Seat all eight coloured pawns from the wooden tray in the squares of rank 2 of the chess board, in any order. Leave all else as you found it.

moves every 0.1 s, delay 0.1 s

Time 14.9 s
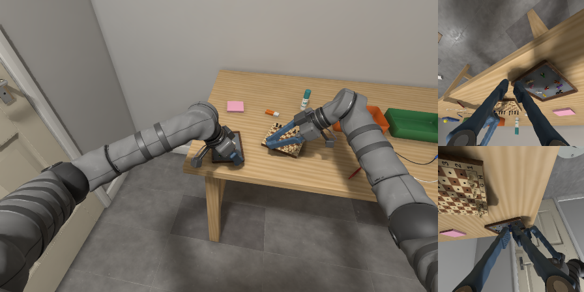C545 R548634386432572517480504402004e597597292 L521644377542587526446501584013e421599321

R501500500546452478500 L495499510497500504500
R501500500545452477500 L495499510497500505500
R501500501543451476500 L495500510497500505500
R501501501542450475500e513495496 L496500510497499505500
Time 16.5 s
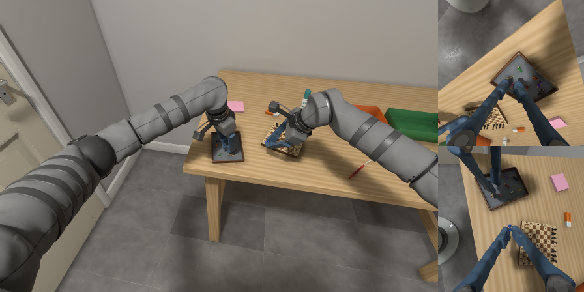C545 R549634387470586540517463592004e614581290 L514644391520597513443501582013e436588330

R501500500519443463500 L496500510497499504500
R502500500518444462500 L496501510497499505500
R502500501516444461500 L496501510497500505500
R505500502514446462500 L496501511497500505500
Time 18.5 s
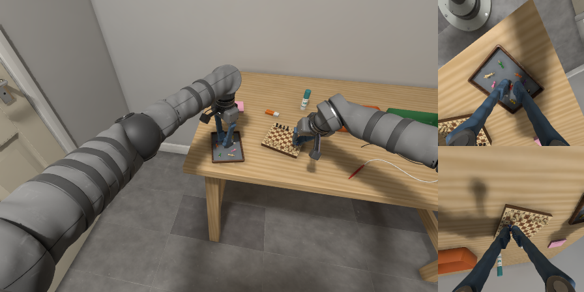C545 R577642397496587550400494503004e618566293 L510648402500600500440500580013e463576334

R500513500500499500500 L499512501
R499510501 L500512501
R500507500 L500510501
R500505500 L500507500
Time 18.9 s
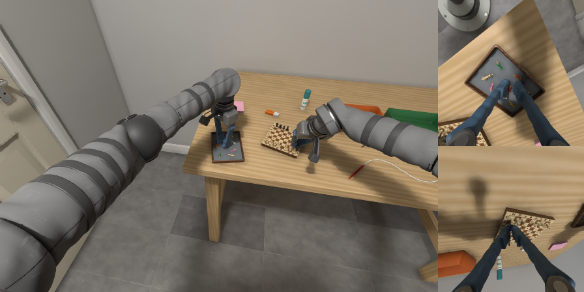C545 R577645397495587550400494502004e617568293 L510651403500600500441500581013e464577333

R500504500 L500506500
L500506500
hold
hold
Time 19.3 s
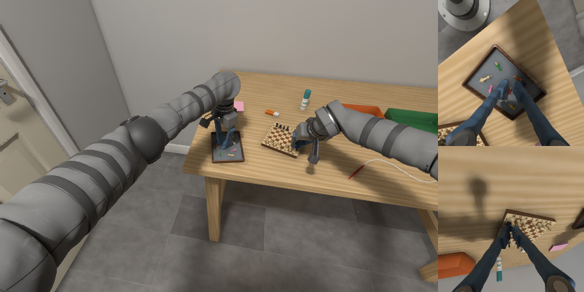C545 R577647398495586550400494502004e617569293 L510653403500600500441500581012e465578333

L500504500
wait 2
R499502500
R499504500
R499505500
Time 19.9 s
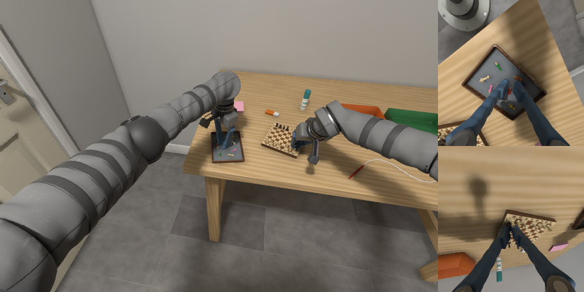C545 R577647398495586550400494502004e617569293 L510653403500600500441500581012e465577333

hold
R500503500
hold
hold
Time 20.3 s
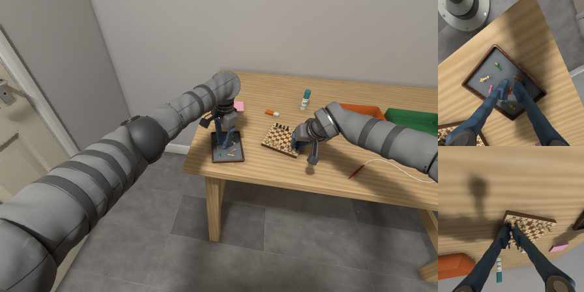C545 R577647398495586550400494502004e616569293 L510653403500600500441500581012e465577333

hold
hold
hold
hold
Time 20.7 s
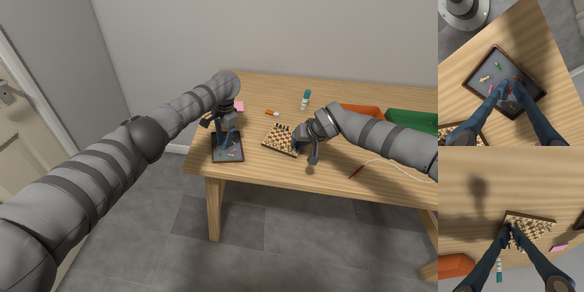C545 R577647398495586550400494502004e616569293 L510653403500600500441500581012e465577333

hold
R500502500500500500504 L500504500499500500496
hold
L500504500500500500496
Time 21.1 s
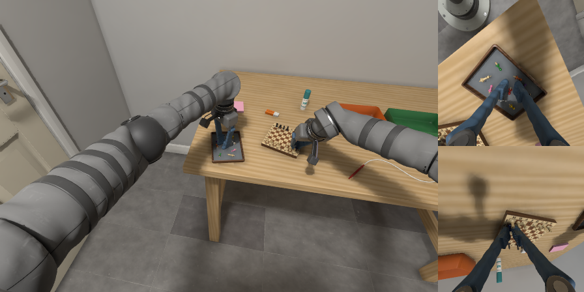C546 R571653397495586550400494501004e611575293 L503658402500600500441500580012e459583332

hold
hold
hold
L499503499
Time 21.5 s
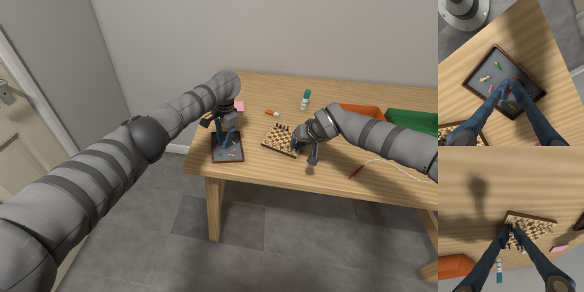C545 R577648398495586550400494502010e616570293 L510653403500600500441500581008e465577333

R500499500 L499491499
R501498500 L499476499
R501495501 L500471500501500498500
R501491503 L502478499502500496500
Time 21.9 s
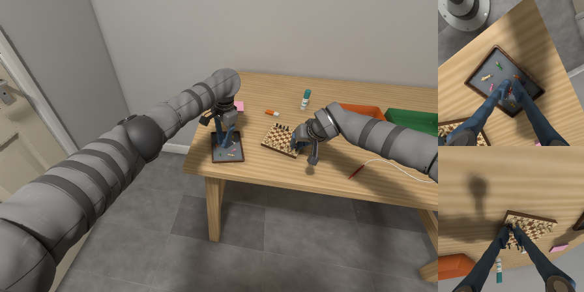C545 R577648397495586550400494502010e616569293 L510649403500600500441500581008e464577333

R501486505 L502490497503501495500
R500481506 L504494494504501494500
R493478502499503503500 L505495492504501493500
R484478497499507506500 L505496492504500493500
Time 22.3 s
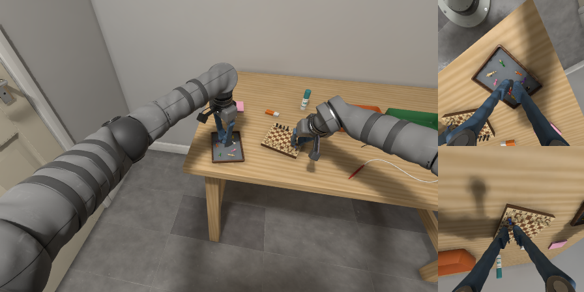C545 R577644399495586550400494502010e616567293 L511645402505600504442500581008e455579334

R469479488498510509500 L505498491504500493500
R456479482498512510500 L506498491504501493500
R446480477497512511500 L506498491504501493500
R440483475497512511500 L505498491504501493500
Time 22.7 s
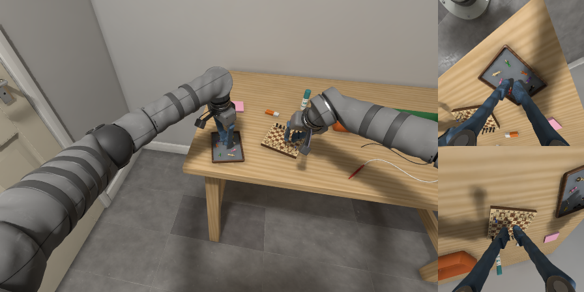C545 R567636395492587549402484513010e616564294 L512643398514599509442500582008e446583333

R439488474497512511500 L505498491504500493500
R440491474497513512500 L506498491504501493500
R455494480494523519500 L505498492504501493500
R474497489490537528500e496524497 L506499491504501493500
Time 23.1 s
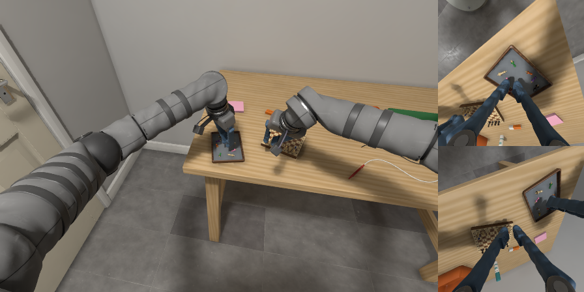C545 R546631387488587548408472528010e613563296 L514643396522597514443501582008e439587331

R491499496486549535500 L506499491504500493500
R498501499484554538500 L506499491504500493500
R499501500482555538500 L506498492504500493500
R499501500481556538500 L506499491504501493500
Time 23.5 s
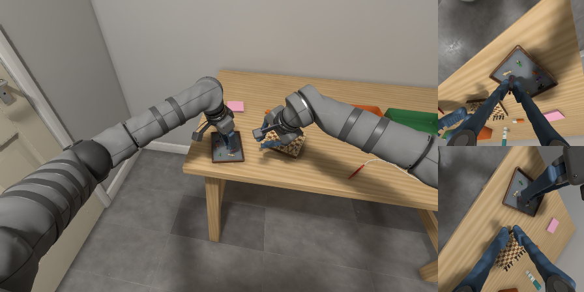C545 R542631385479587544453452574010e612571295 L516642393529594519443501582008e433590329

R499500500479556537500 L506499491504501493500
R499500499477556536500 L506499491504501493500
R499500499475555535500 L506499492505501493500
R499500500473555535500e492528492 L505499492505501493500
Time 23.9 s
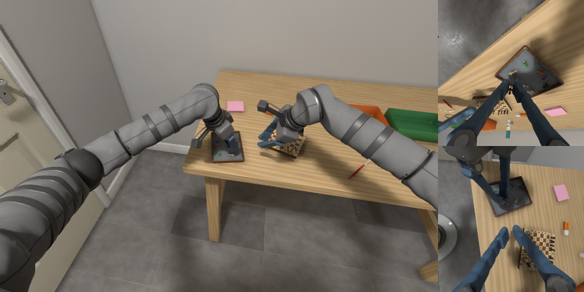C545 R542631385468586540528469591010e612581292 L518642390537590523444502583008e428594326

R499500499472554534500 L506499491505501493500
R499500499470554533500 L506499491504500493500
R499500499468554531500 L506499491504500493500
R499500500466553531500 L506499491504500493500
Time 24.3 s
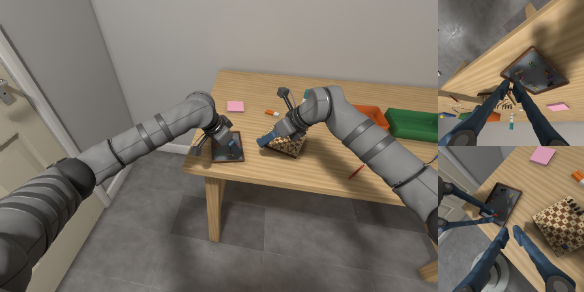C545 R541631384457584535581518556010e609589290 L520641387544585528445502583008e424598322

R498500500465552530500 L506498491505501493500
R499500500463552529500e484518498 L506499491505501494500
R499500499461551528500 L506499492505501494500
R498500499459551527500 L506499492504501493500
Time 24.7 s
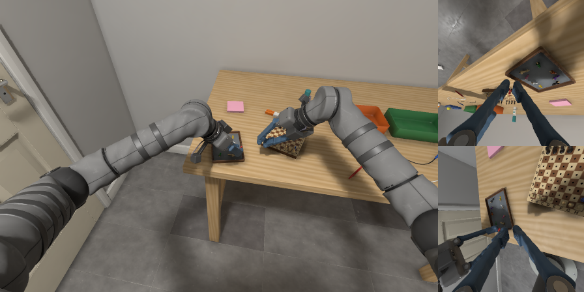C545 R541630385448580530581557487010e605595289 L522641384550580532445501584008e420601319

R499500499458550526500 L506499492504500493500e490508490
R498500499457549525500 L506499492505500493500
R499499500455548524500 L507499491505500493500
R499499500454547523500 L507499491505501493500
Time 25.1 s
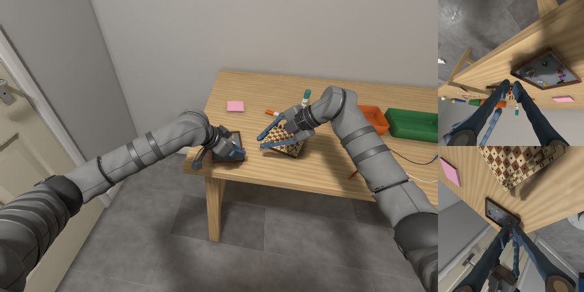C545 R541630384439575524535553423010e599600289 L524641381557574536446501584008e417604315

R499499499452546522500e482504505 L507498491504501493500
R499500499451545521500e485502505 L506499492505500493500
R499500499449544520500e489498506 L507499492505500493500
R499500499448543519500 L507499492505500493500
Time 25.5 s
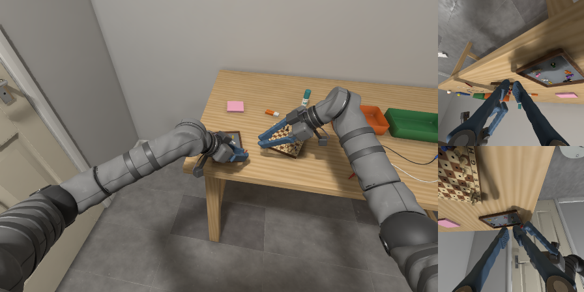C545 R540630384431570518477503403010e594601290 L526640378562568539446501584008e415608311

R499499499447542517500 L508499493504501494500
R498499499446540516500 L508499493504501494500
R491501495455532513500e493498504 L507499495505500494500
R481503491469521509500 L506499496505500493500
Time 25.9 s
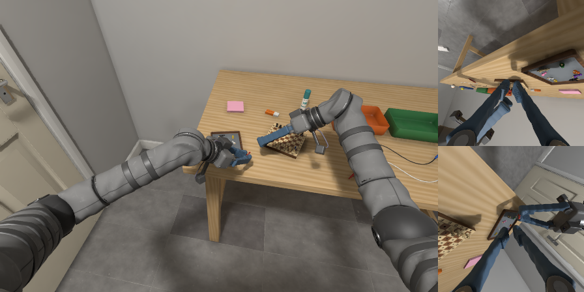C545 R540630384424564512443443441010e591600293 L529640376567561542447501585008e414611307

R481504491484511505500 L505499498
L503499500502500497500
R496501498
L500500500
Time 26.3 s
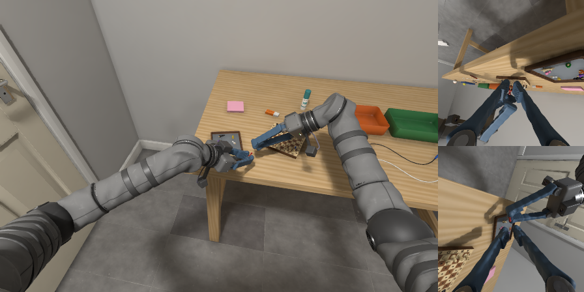C545 R535631381422561510440429462010e588602292 L531639375570556544447500585008e413614304

hold
hold
R494507496
R488513492500501500500
R487515491
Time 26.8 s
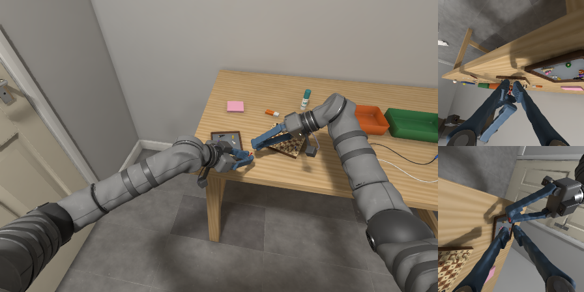C545 R534631381422561510440430462010e588602292 L530639375570556544447500585008e413614304

R490511494
R496506497
R498503499
hold
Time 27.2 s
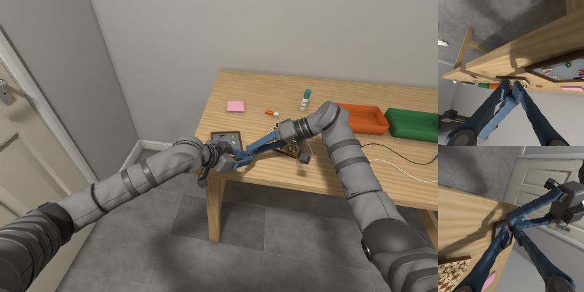C545 R531635379422561511440430463010e587606289 L530639375570556544447500585008e413614304

hold
hold
hold
R500500500500500500496
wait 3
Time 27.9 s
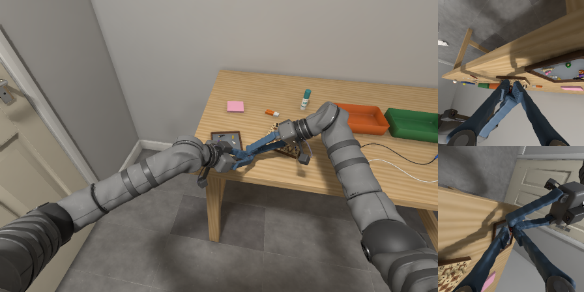C545 R530636378422561511440429463010e587606289 L530639375570556544447500585008e413614304

hold
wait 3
L500500500500500500504
hold
hold
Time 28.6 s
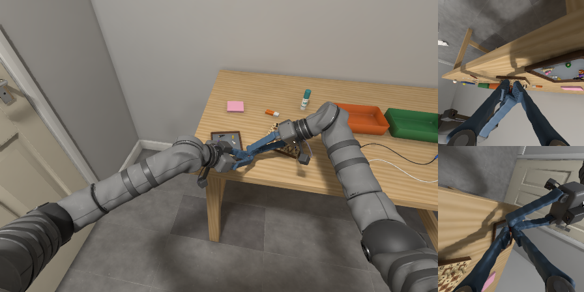C545 R530636378422561511440429463004e587607289 L530639375570556544447500585008e413614304

hold
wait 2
L495505497498500504500
L487513491494500510500
L483516489492500512500
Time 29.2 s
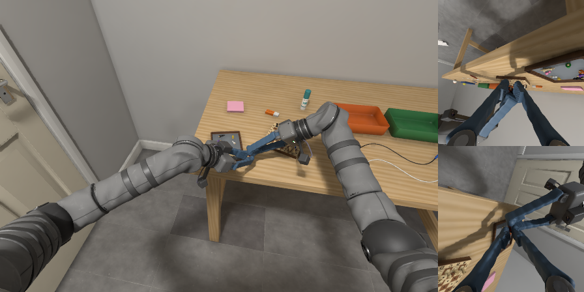C545 R530636378422561511440429463004e587607289 L530640375570556544447500585012e413614304

L487512492494500509500
hold
hold
hold
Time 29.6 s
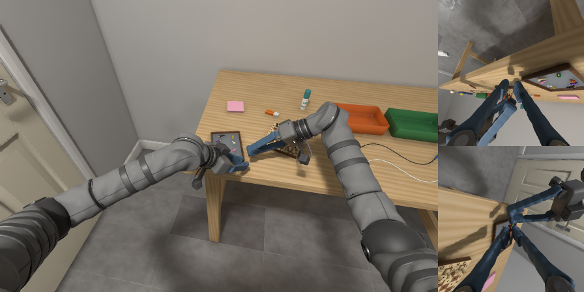C545 R530636378422561511440429463004e587607289 L526644372563566540447500585012e412611306

R509498505503503494500 L497500503498501503500
R519496510506506488500 L493500506497502506500
R532495517508509482500 L492499513495502509500
R541496521508509480500e523488500 L493498519495503510500
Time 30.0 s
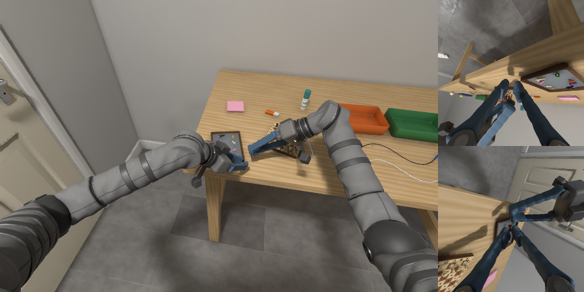C545 R533635380425565514435434462004e588607288 L525644373562568538447500585012e412610308

R548498525508509480500e524484503 L495497524494503510500
R551500526508509480500e523483503 L497497526495503510500
R551502525507510480500e522483502 L497498527495502510500
R551503525507510480500e521484502 L498499527495502510500
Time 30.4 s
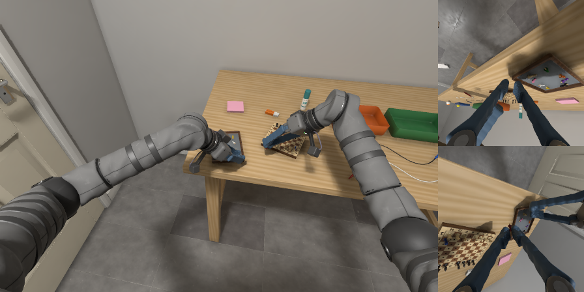C545 R545634386442577526420452465004e595602289 L523643379556576533450499587012e417604316

R551506524507510480500 L499500527495503510500
R549508524507509480500e514487502 L500501527494503509500
R542511520507509479500e512490501 L500503526494503509500
R533512516507508480500e508494500 L500505525495502509500
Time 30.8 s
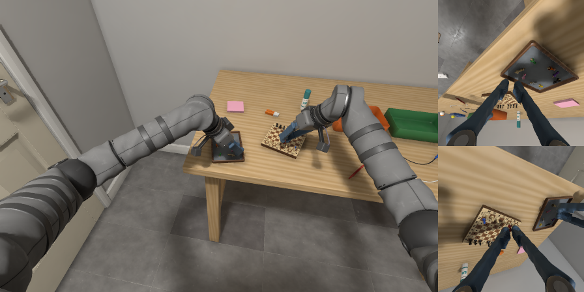C545 R563636394464585538408474471004e601597289 L523643388548584527453499588012e425597323

R519514509505506486500 L500507520495502510500
R509514504 L499509514495502509500
R502511501 L499507507497502507500
R500506500
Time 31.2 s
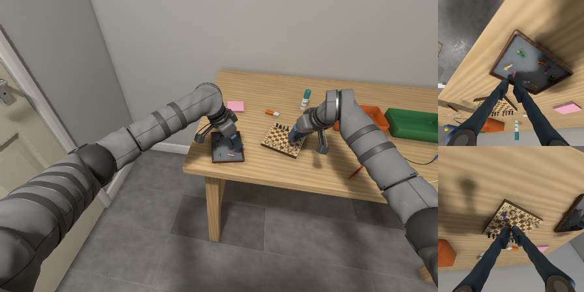C545 R573641399486588546402496479004e603596289 L523645396538591518456500590012e436592328

L500501501
hold
hold
hold
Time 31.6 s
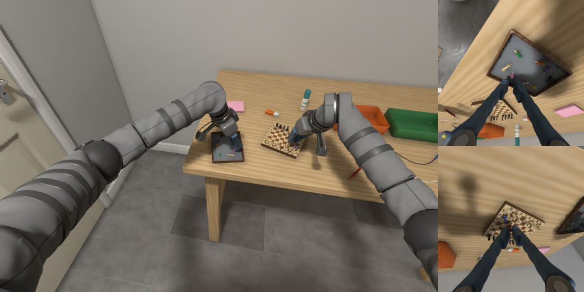C545 R573642399486587546402496479004e602597289 L523646397535592517457500590012e439591329

R499506499500501499500 L500504500
R498511499 L500508500500501500500
R498513499 L500512500
R499510500500501500500 L500511500
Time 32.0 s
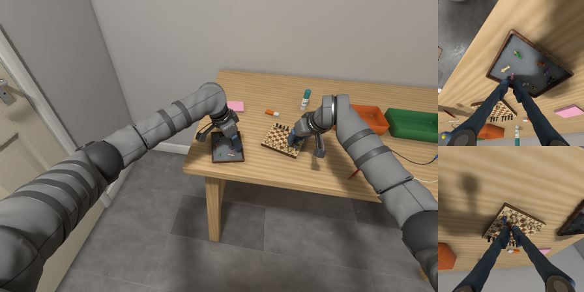C545 R573644399488588547402497480004e602598289 L523648397535592517457500590012e439591329

R500507500 L500509500
R500505500 L500507500
L500506500
L501506500
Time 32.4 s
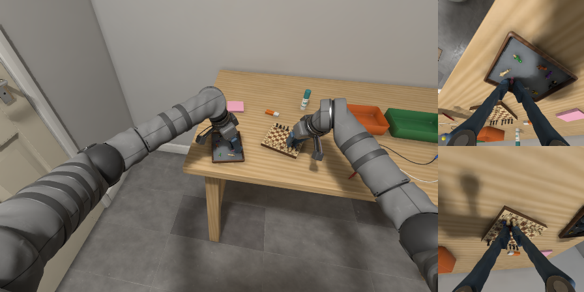C545 R573647399488588547402497480004e601599288 L523651397535592517458500591012e439593328

hold
L500504500
hold
hold
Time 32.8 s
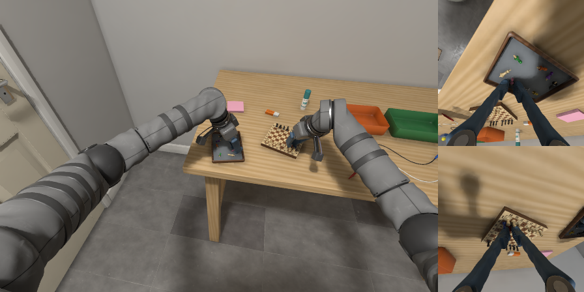C545 R573647399488588547402497480004e601599288 L523652397535592517458500591012e440593328

R500503500
R500505500
R500505500
hold
hold
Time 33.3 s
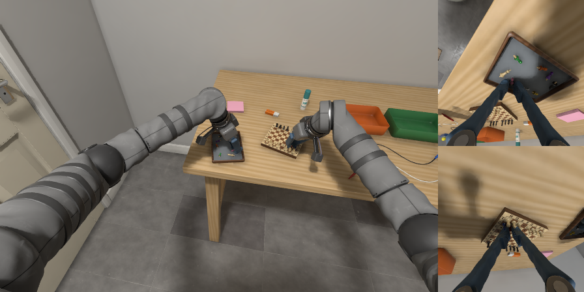C545 R573648399488587547402497480004e601599288 L523652397535592517458500591012e440593328

R500502500500500500504 L500504500499500500497
hold
L500504500500500500497
L500504500500500500497
L500504500500500500497
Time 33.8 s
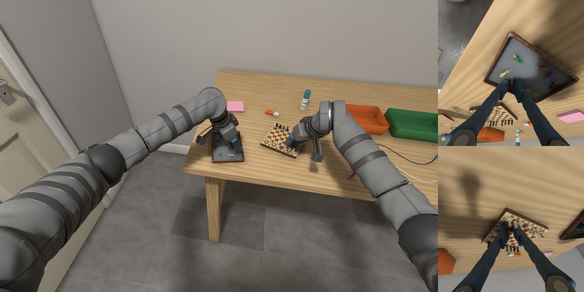C545 R573648399488587547402497480010e601600288 L523652397535592516458500591012e440593328

hold
R500500500 L500495500500500500497
R501499500 L499480499
R501496501 L500470497501503501500
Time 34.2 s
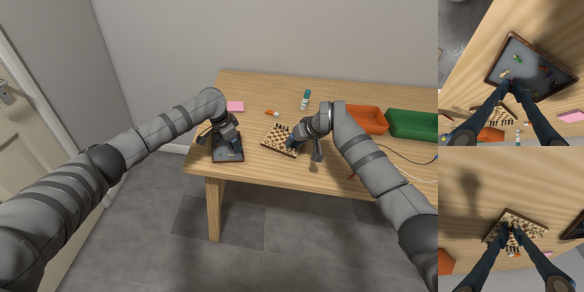C545 R573648399488587547402497480010e601600288 L523652397535592516458500591007e440593328

R500493502 L500471493503508501508
L501484493503508502500
L500495495502506501500
R500499501
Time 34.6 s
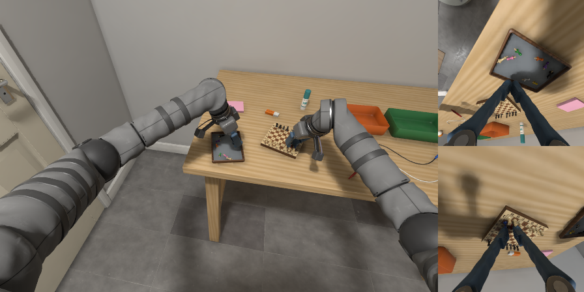C545 R573646400488587547402497480010e601599288 L523643395535592517463497593001e437590329

hold
hold
R500500500
L499500501500500500506
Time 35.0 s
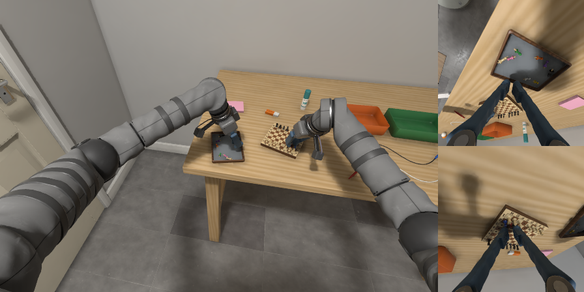C545 R573646400488587547402497480010e601599289 L523643395535592517466496594006e437590329

R500498500 L497499503500501498500
R500495502 L494499506500501497500
R500487504 L490499509500502496500
R498482505499499502500 L488499511501502497500
R495479502497496509500 L487498512501502496500
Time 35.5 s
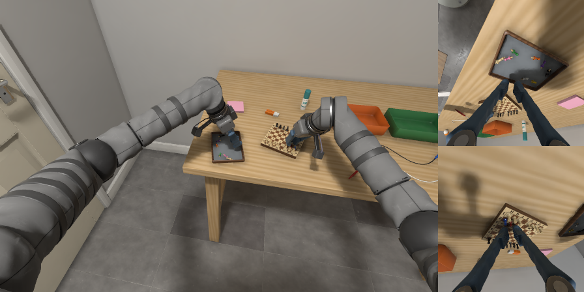C545 R573645400488587547402497480010e601598289 L522643396538591516466497594012e436590329

R490476498495493515500 L487498513501502496500
R485470494494491519500 L486499513500502496500
R479466491493490520500 L486500513500502496500
R476464489492490520500 L487500513500502496500
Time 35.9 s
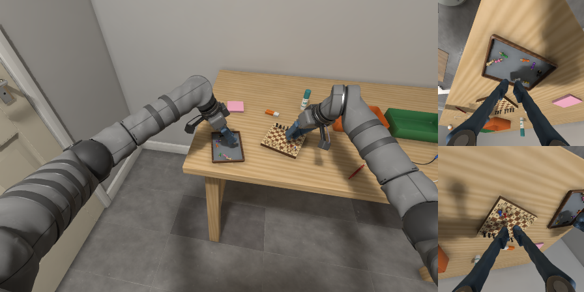C545 R570637400473587542405483475010e602593292 L517642401542589516469498595012e433590329

R474464488492490521500 L487501513501502496500
R473465488492490521500 L487502513501502496500
R471466487492490521500 L487503512
R469468486492490520500 L487506512501501497500
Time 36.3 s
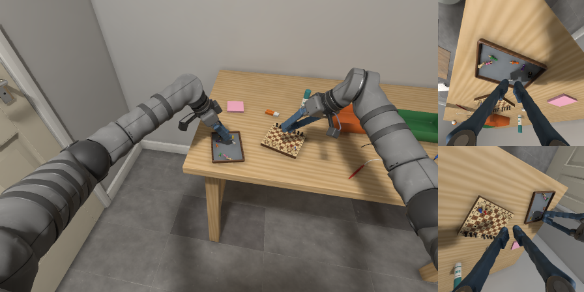C545 R562625396449581530415459467010e602588295 L512642405547587515471499596012e432590328

R470473485492490520500 L489507510501501496500
R473481485492490520500 L492509507501502496500
R478490488493491518500 L495508504500502496500
R487496493495494512500 L498506502500501498500
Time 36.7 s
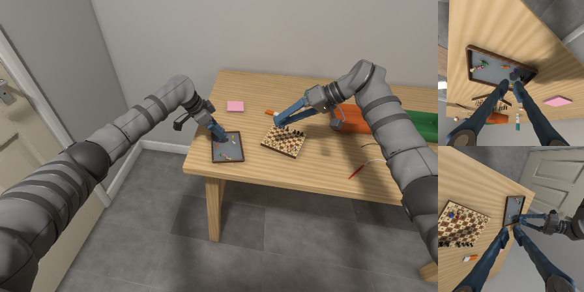C545 R552615392429568516431437463010e599583298 L509644409551585515473500596012e432591328

hold
L500501500
hold
R500500500
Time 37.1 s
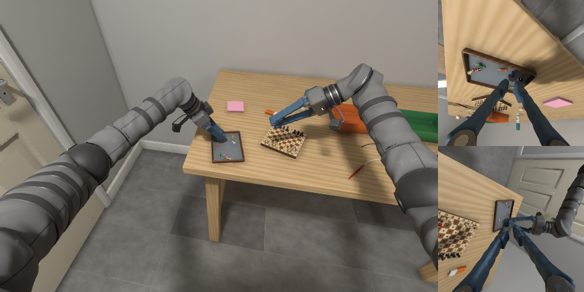C545 R549614390421561510440429462010e596581300 L508646409553584514474500596012e432592328

hold
L500503500
L501507500500499500500
L501511500
L501512500
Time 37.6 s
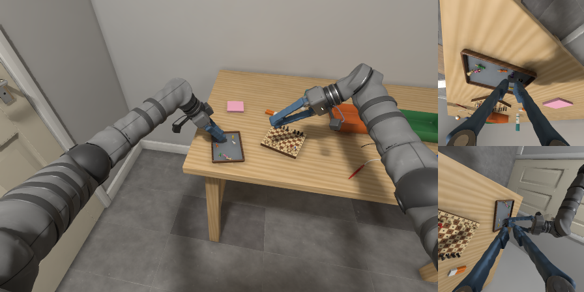C545 R548614390421561510440429462010e596581300 L508647409552584514473500596012e432592328

L501510500
L501507500
L501506500
L501506500
